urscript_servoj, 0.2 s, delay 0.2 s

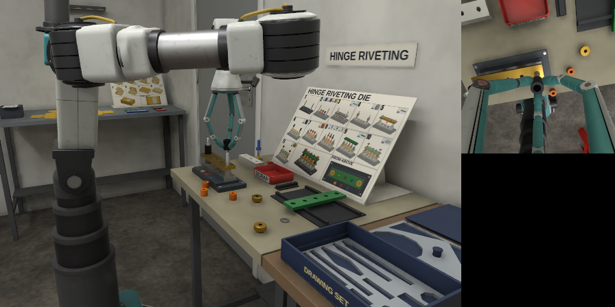R joints 98 43 -84 120 -85 96 26, 402 -94 130, 0 0 -100, -63 -77 0, 16, tips 0 -16 198, 12 6 199, -12 7 198. Torso joints 280. Base. Camera 28 -931 356, 40 88 -27, 91 -42 0
servoj([1.7126, 0.7551, -1.4675, 2.0899, -1.4800, 1.6726, 0.4547])
rq_move(232)
set_thumb([0.000, -0.016, 0.198])
set_index([0.012, 0.006, 0.199])
set_middle([-0.012, 0.007, 0.198])
set_torso([0.280])
set_base([0.000, 0.000, 0.0000])

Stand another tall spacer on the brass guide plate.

servoj([1.6469, 0.7602, -1.5050, 2.1031, -1.5629, 1.6234, 0.4563])
rq_move(253)
set_thumb([0.000, -0.008, 0.196])
set_index([0.003, -0.001, 0.195])
set_middle([-0.004, 0.000, 0.195])
